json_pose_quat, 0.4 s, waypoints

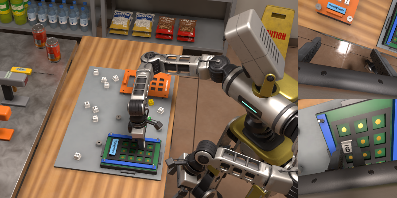R 414 -260 56, -8 9 -99, 71 70 0, 19. L 540 65 234, 33 -27 -90, -64 -77 0, 110. Base. Camera 1146 654 1472, -45 -55 -70, -79 61 3
{"right": {"position": [0.414, -0.260, 0.056], "rotation": [0.056, -0.387, -0.920, -0.025], "gripper": 0.019}, "left": {"position": [0.540, 0.065, 0.234], "rotation": [0.075, 0.918, -0.330, 0.208], "gripper": 0.110}, "base": [0.000, 0.000, 0.000]}

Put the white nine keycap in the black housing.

{"right": {"gripper": 0.034}, "left": {"position": [0.540, 0.064, 0.234]}}
